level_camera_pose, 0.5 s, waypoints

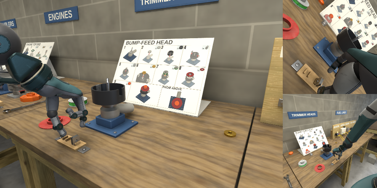R -179 207 417, 13 99 -9, 57 0 82, 25, tips 15 19 124, 15 74 125, 7 43 74. Base. Camera 263, -1 29 96, 100 2 0
R455552354513599491557500582025t500500500i500500500m500500500 B500500500

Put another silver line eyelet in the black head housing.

R455553354513599491558500582025
